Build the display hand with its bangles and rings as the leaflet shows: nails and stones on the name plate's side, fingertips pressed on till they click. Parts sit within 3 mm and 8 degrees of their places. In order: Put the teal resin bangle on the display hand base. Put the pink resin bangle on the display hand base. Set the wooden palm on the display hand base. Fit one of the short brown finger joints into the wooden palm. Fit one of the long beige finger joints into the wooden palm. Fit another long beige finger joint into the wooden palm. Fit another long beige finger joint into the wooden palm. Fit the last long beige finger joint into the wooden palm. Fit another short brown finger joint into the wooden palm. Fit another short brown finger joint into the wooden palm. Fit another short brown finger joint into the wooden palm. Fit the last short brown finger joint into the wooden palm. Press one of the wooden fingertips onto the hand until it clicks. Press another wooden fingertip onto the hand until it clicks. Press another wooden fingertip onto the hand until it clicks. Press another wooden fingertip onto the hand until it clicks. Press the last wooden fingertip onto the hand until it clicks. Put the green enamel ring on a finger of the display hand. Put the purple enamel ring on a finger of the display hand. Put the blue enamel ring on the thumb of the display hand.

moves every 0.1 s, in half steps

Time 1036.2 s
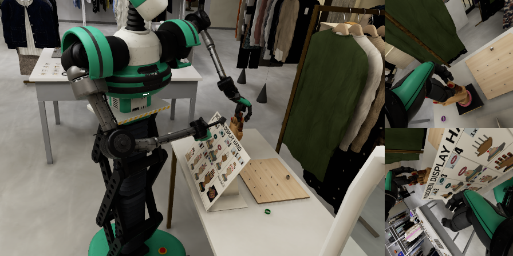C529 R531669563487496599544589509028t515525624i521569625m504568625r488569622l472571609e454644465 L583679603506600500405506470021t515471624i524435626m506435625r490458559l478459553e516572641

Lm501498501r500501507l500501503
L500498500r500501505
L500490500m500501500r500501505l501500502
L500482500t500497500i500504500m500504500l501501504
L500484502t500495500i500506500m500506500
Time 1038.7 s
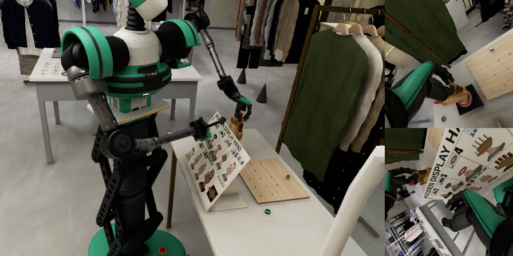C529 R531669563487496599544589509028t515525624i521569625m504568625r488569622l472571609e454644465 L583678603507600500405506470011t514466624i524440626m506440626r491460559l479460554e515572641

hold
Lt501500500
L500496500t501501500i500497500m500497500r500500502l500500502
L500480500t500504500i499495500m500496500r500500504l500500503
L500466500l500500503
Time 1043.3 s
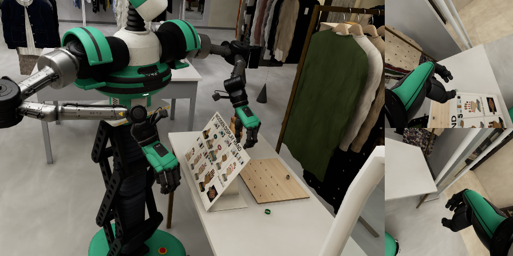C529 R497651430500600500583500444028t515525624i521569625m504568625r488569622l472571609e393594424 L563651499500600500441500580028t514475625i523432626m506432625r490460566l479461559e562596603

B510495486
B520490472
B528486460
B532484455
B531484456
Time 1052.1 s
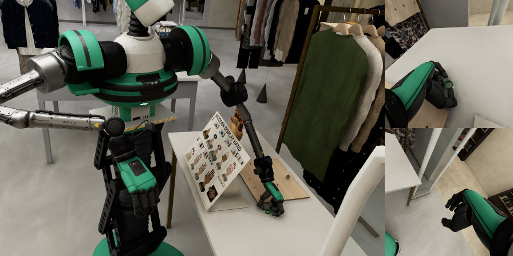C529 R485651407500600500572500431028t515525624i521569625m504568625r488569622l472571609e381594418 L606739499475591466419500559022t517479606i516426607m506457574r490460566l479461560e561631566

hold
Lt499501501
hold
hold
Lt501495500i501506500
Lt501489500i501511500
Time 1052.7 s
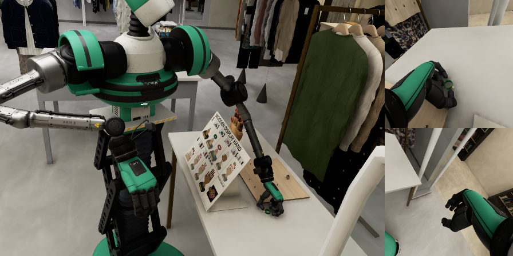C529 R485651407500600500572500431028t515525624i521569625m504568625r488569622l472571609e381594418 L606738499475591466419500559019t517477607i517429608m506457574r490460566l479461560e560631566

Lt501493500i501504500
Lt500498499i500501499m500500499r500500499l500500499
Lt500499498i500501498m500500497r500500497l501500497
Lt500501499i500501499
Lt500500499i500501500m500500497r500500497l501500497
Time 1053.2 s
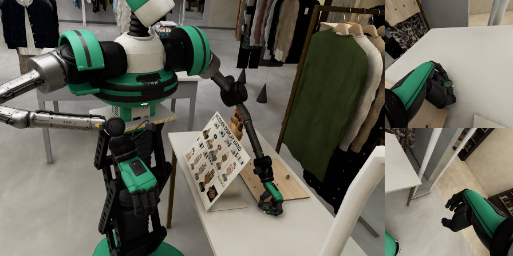C529 R485651407500600500572500431028t515525624i521569625m504568625r488569622l472571609e381594418 L606739499475591466419500559012t517472605i517433607m506457571r490460563l479461557e560631566

Lt500499500i500501500m500500497r500500497
Lr500499498l500499498
Li500502500
hold
Lt500498500
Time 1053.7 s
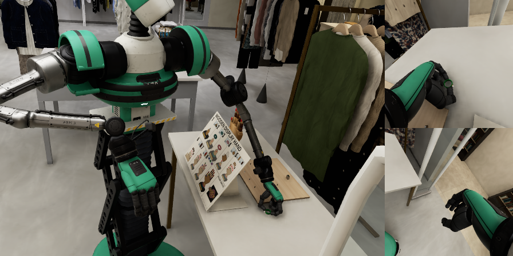C529 R485651407500600500572500431028t515525624i521569625m504568625r488569622l472571609e381594418 L606738499475591466419500559011t517472606i517434607m506457569r490459561l479460555e560631566

L500492500
L500482500
L500466500500498500500
L502456502
L500464500
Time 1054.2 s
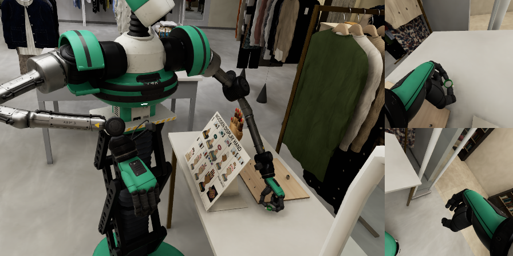C529 R485651407500600500572500431028t515525624i521569625m504568625r488569622l472571609e381594418 L606731499476591466419500558011t517471606i517434607m506457569r490459561l479460555e562626571

Lt500497499i500502499m500500499r500499499
L498498500500500500500t500498499
hold
Li500502500
hold
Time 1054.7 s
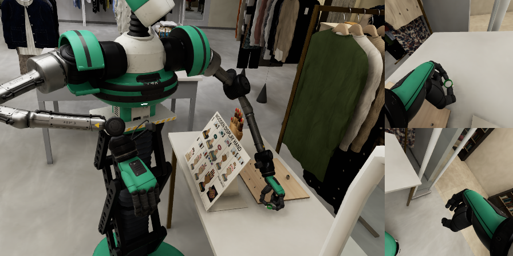C529 R485651407500600500572500431028t515525624i521569625m504568625r488569622l472571609e381594418 L606731499476591466418500558011t517471606i517434607m506457568r490458560l479460555e563625572

hold
Le504496498
Le508494493
L502498500e510492493
Le510490493
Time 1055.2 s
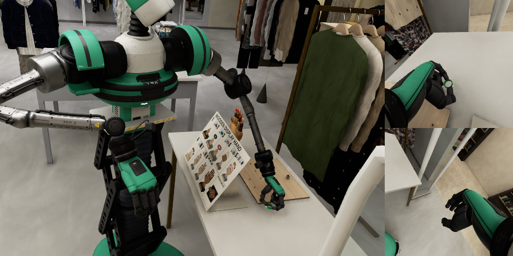C529 R485651407500600500572500431028t515525624i521569625m504568625r488569622l472571609e381594418 L606731499476591466419500558011t517471606i517434608m506457568r490458560l479460555e564624571

Le512492493
Le512490493
Le511490491
L502498500e511490491
Le508492493
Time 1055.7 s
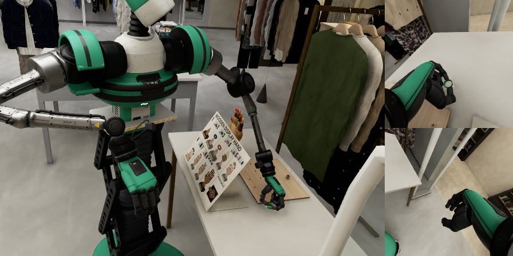C529 R485651407500600500572500431028t515525624i521569625m504568625r488569622l472571609e381594418 L606731499476591466419500558011t517471606i517434608m506457568r490458560l479460555e567621569

hold
hold
L500500500500500498500
hold
hold
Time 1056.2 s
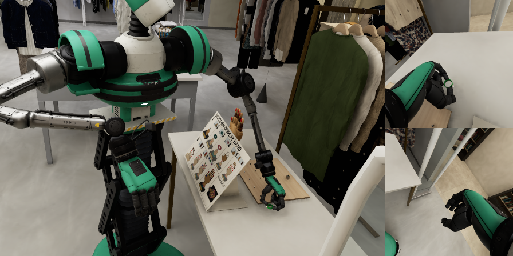C529 R485651407500600500572500431028t515525624i521569625m504568625r488569622l472571609e381594418 L606731499476591466419501558011t517471606i517434608m506457568r490458560l479460555e567621569

L495480514500498500500
L489448539500496500500
L483430567498494500500e492432583
L476434588498496500500e490424579
L473442600498496498500t501497499i501503499e497414562
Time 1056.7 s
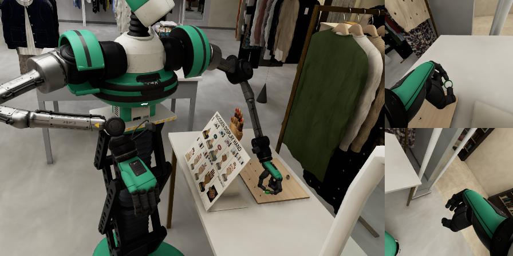C529 R485651407500600500572500431028t515525624i521569625m504568625r488569622l472571609e381594418 L603718513478591465417501555010t517471606i517435608m506457568r490458560l479460555e565611583

L473444602500496498500m500499499r499500499l500500499
L475444598500494498500t501496499m500499498r499500498l500499498
L473444598i500504499m500499497
L473446600498496500500t500495498i500504498r500499498l500499498
L473446602498496500500i500505498m500500498r500499498l500499498
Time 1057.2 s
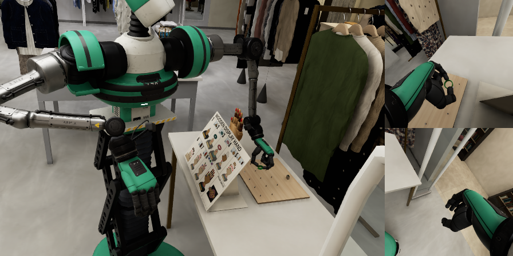C529 R485651407500600500572500431028t515525624i521569625m504568625r488569622l472571609e381594418 L597705538481591463415503552010t518470606i517435608m506455565r490458558l478459553e571585584

L474446604498494500500m500500498r500499498
L474444604
L474444604500496500500
L473446602500496500500
L474446604500494500500
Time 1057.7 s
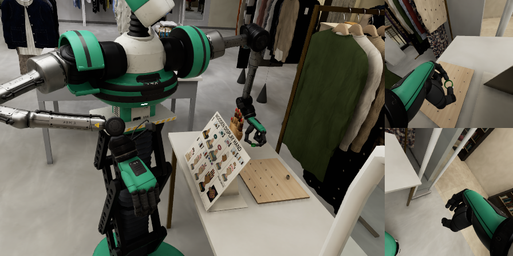C529 R485651407500600500572500431028t515525624i521569625m504568625r488569622l472571609e381594418 L591692563483591463412504548010t518470606i517435608m506455563r490457556l478458551e574571576

L474446604498494500500
L474446604
L474446604498496500500
L473446602500496500500
L473446602500494498500
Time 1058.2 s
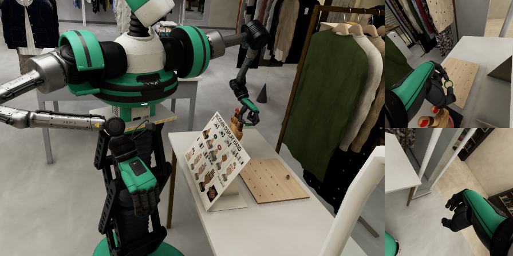C529 R485651407500600500572500431028t515525624i521569625m504568625r488569622l472571609e381594418 L586678589486591462411504545010t518470606i517435608m506455563r490457556l478458551e574568576

L471446602
L472446604498494500500
L472448604
L473450602498494500500
L476474588
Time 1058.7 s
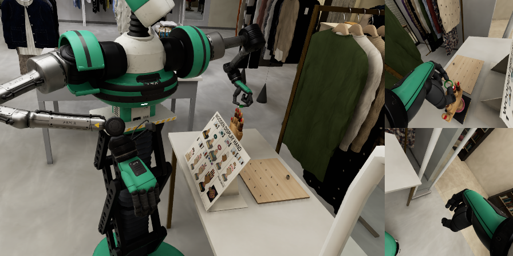C529 R485651407500600500572500431028t515525624i521569625m504568625r488569622l472571609e381594418 L580666614489591461409506540010t518470606i517435608m506455563r490457556l478458551e572573581

L481510566
L487532539500498500500
L495532518
L500520506
Lt500496499i501503499m500500501
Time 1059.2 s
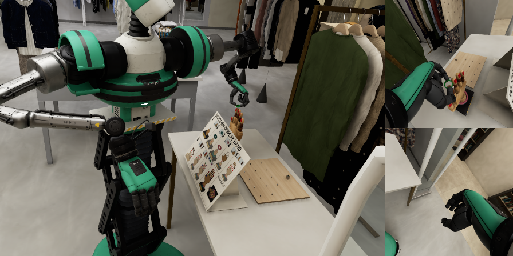C529 R485651407500600500572500431028t515525624i521569625m504568625r488569622l472571609e381594418 L578671621489591460408506539010t518470606i517435608m506455563r490457556l478458551e568581588

Lt500497499m500500502r500500501l501501501
Lm500501503r500501502l501501502
Lm500501503r500501503
Li500502499l500501502
hold
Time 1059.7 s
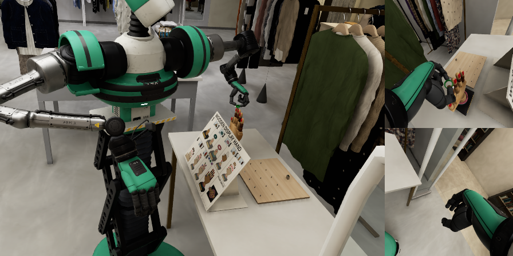C529 R485651407500600500572500431028t515525624i521569625m504568625r488569622l472571609e381594418 L578671621489591461408506539010t518470606i518435608m506456567r490459559l478460554e568581588

hold
L500506500504498502500
L502512502508496505500
L502512502508494505500
L502508502506496504500
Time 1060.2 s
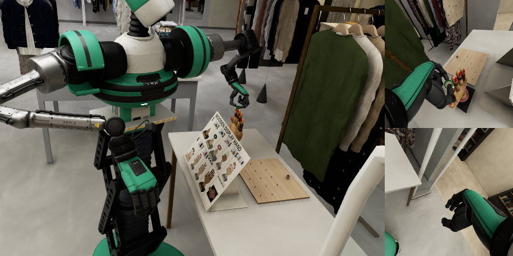C529 R485651407500600500572500431028t515525624i521569625m504568625r488569622l472571609e381594418 L578674622488593464407502537010t518470606i518435608m506456567r490459560l478460554e569580587

hold
L500504500
L500510500
L500516500
L500528500
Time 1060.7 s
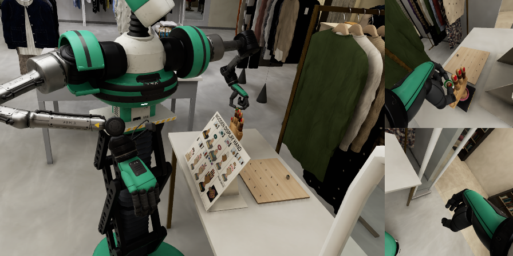C529 R485651407500600500572500431028t515525624i521569625m504568625r488569622l472571609e381594418 L578676622487593465407501537010t518470606i518435608m506456567r490459560l478460554e568581588

L500536500
L500544498
L500544500
L500546500
L502546500
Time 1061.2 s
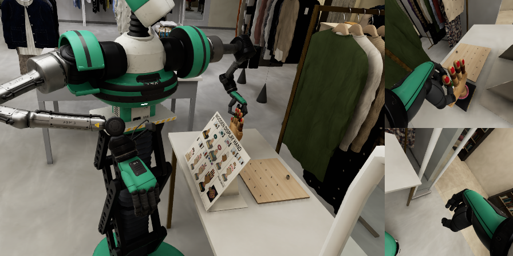C529 R485651407500600500572500431028t515525624i521569625m504568625r488569622l472571609e381594418 L578687622487593465407501537010t518470606i518435608m506456567r490459560l478460554e566587591

L502544498
L500540500
L500532500
L502524500
hold
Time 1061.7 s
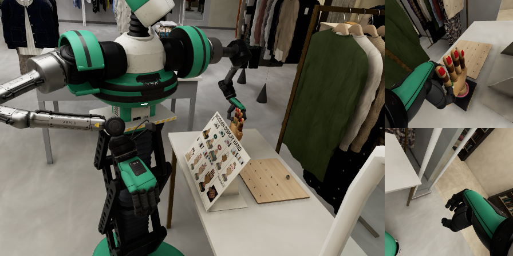C529 R485651407500600500572500431028t515525624i521569625m504568625r488569622l472571609e381594418 L578695622487593465407501537010t518470605i518435608m506456567r490459560l478460554e563593594

L500504498
L500504498
Li500504499
Lt500496500r500500499l501499499
Lt500498500i501502499
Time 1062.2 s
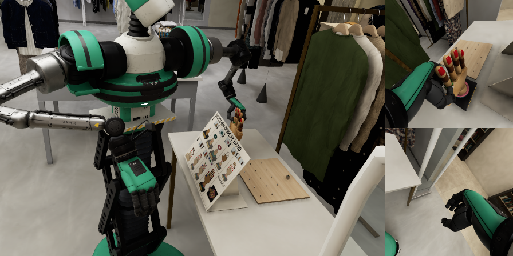C529 R485651407500600500572500431028t515525624i521569625m504568625r488569622l472571609e381594418 L578695622487593465407501537010t518470605i517435608m506456567r490459559l478459554e563593594

Lt500499500i501500500r500500501l500501500
Lt500501500i500499500r500500501l500501501
Lt499502500i499498500
Lt499503501i499497500
Lt500504501i500497500
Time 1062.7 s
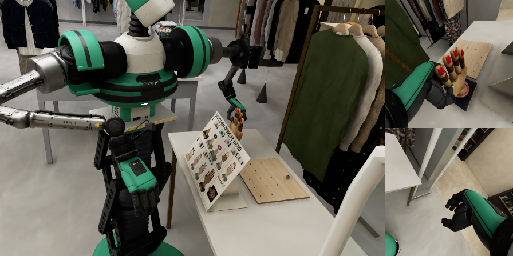C529 R485651407500600500572500431028t515525624i521569625m504568625r488569622l472571609e381594418 L579696622487593465407501537013t517473605i517432608m506456567r490459560l478460554e563593594

Lt499509502i499492500m500500503r500500502l500500502
Lt499509502m500500505r500502503
Lt499506500m500500505r500502503l500500503
Lm500500504r500501503
L500496502t500500499
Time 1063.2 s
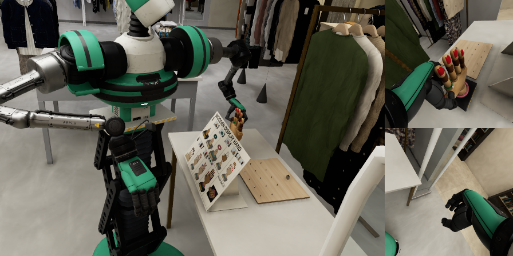C529 R485651407500600500572500431028t515525624i521569625m504568625r488569622l472571609e381594418 L578696622487593465407501536026t517482606i516425608m506457573r490460564l478460558e562593594

L504492504m500500502r500500502l501500501
L504488506r500500502
L502486504l501500501
L500488502l500501501
L500492500
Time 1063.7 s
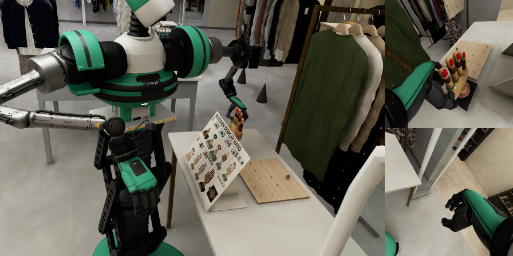C529 R485651407500600500572500431028t515525624i521569625m504568625r488569622l472571609e381594418 L579693623487593465407501536026t517482606i516425608m506457574r490460566l479461559e563592594

hold
hold
hold
L500478500
L500454500
L500438500
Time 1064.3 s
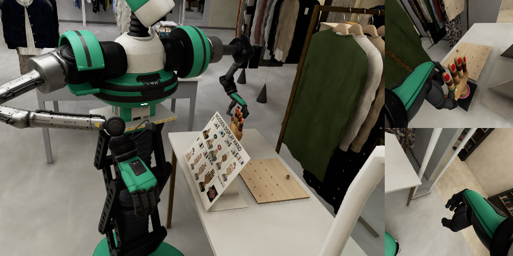C529 R485651407500600500572500431028t515525624i521569625m504568625r488569622l472571609e381594418 L579687623488593465407501536026t517482606i516425608m506457574r490460566l478461559e565589592

L500436498
L500436500
L500434500
L500428500
L500422500
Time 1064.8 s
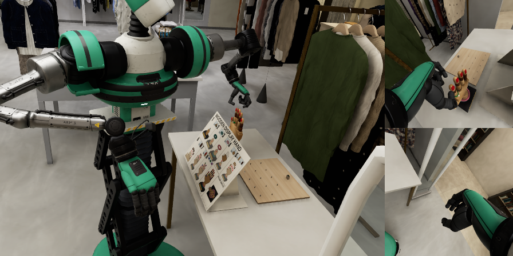C529 R485651407500600500572500431028t515525624i521569625m504568625r488569622l472571609e381594418 L579670622488593466407501536026t517482606i516425608m506457574r490460566l478461559e569579587

L498420500
L498424498498500502500
L500442500
L500462500
L500482500
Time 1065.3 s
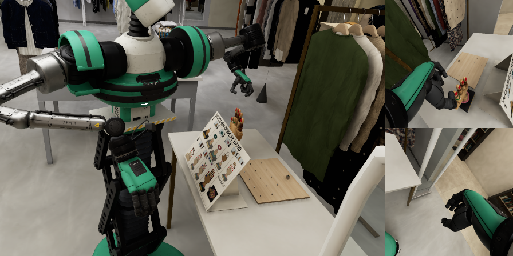C529 R485651407500600500572500431028t515525624i521569625m504568625r488569622l472571609e381594418 L579656622487593465407501536026t517482606i516425608m506457574r490460566l478461559e572572581

hold
hold
hold
L500500500 B499500503
B494502511
B486504522
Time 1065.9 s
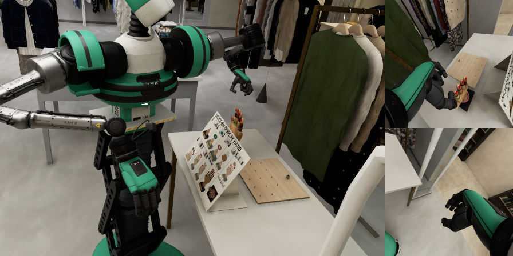C529 R486651407500600500573500432028t515525624i521569625m504568625r488569622l472571609e382594418 L578655624487593465406500535026t517482606i516425608m506457574r490460566l478461559e571572583

B478506535
B471507547
B464508557
B458509566
B454510574
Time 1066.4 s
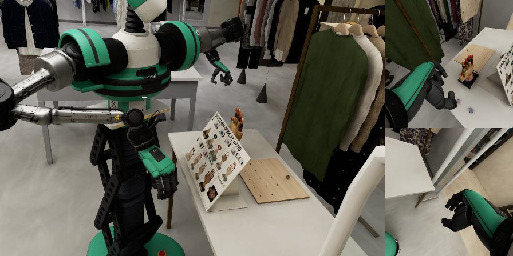C529 R497651428500600500584500445028t515525624i521569625m504568625r488569622l472571609e392594420 L551656656493593463402500519026t517482606i516425608m506457574r490460566l478461559e551572614

B451510580
B449510583
B447511585
B447511584
B449511582
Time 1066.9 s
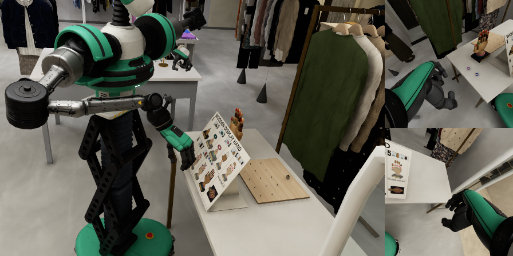C529 R507651464500600500596500471028t515525624i521569625m504568625r488569622l472571609e409594426 L494656698504593463400500491026t517482606i516425608m506457574r490460566l478461559e506572658

B452510577
B456510571
B461509563
B468508553
B474506542
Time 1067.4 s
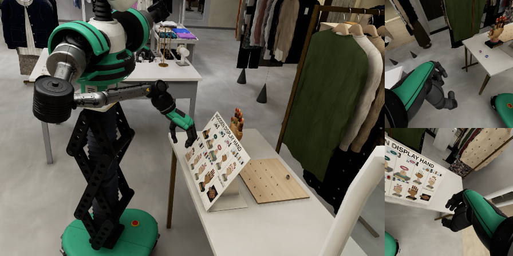C529 R507651495501600500600499494028t515525624i521569625m504568625r488569622l472571609e422594435 L440656720513593465405501467026t517482606i516425608m506457574r490460566l478461559e461572683

B481504530
B489503518
B497504510
B502512517
B505524533
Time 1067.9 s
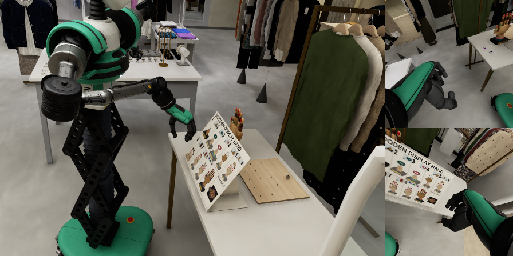C529 R508651504501600501600499502028t515525624i521569625m504568625r488569622l472571609e427594439 L424655723516593466408501461026t517482606i516425608m506457574r490460566l478461559e448572689

B507536551
B509544561
B509548566
B508545563
B507537554
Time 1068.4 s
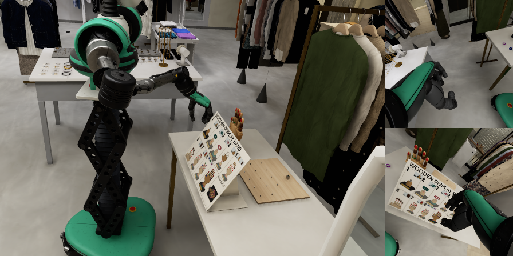C529 R525651546500600500598500522028t515525624i521569625m504568625r488569622l472571609e458594464 L399656744522593469418500443026t517482606i516425608m506457574r490460566l478461559e428572713

B505526537
B503512518
hold
hold
hold
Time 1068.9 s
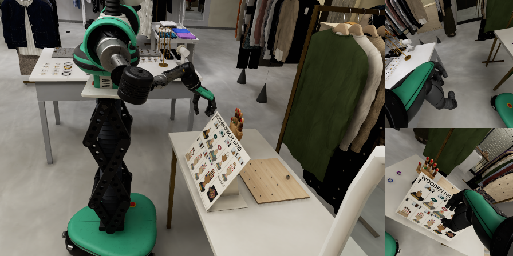C529 R528651558500600500596500528028t515525624i521569625m504568625r488569622l472571609e467594473 L389655747524593471422501437026t517482606i516425608m506457574r490460566l478461559e421572720

hold
hold
hold
hold
hold
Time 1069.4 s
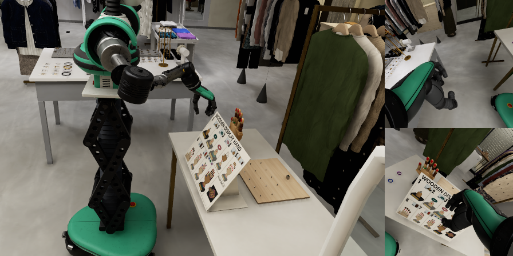C529 R528651558500600500596500528028t515525624i521569625m504568625r488569622l472571609e467594473 L389656748524593471422500438026t517482606i516425608m506457574r490460566l478461559e421572720

hold
hold
L501502502
L507504500498500497500
L518510495496502493500
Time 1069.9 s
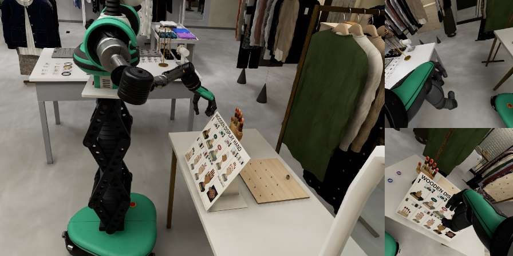C529 R528651558500600500596500528028t515525624i521569625m504568625r488569622l472571609e467594473 L389656747524592471422501438026t517482606i516425608m506457574r490460566l478461559e421572720

L531516489493502490500
L545522484490502485500
L561526480487504480500
L578530476484506477500
L593530473482508474500
